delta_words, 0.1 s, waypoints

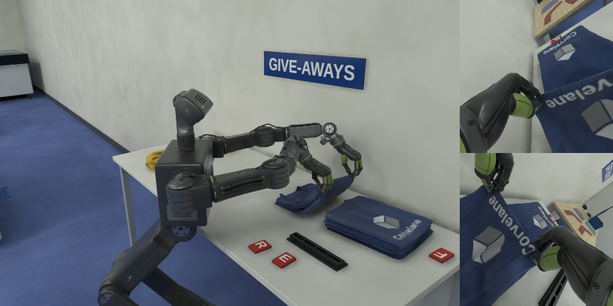R 359 676 1417, 8 100 -2, 93 -8 -37, 1, tips 17 45 122, 22 61 126, 4 60 126, -13 54 122, -28 54 109. L 519 675 1551, 7 100 -6, -78 9 61, 0, tips 15 -44 122, 21 -60 126, 2 -58 126, -13 -50 122, -28 -52 109. Base. Camera 828, -1 34 94, 100 3 0

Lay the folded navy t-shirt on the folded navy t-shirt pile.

R away 1 tipaway 0 close 1t504534477i498474488m501485493r500499500 L away 1 tipaway 0t507464477i499529486m503516492r500499500l500500500 B578418500
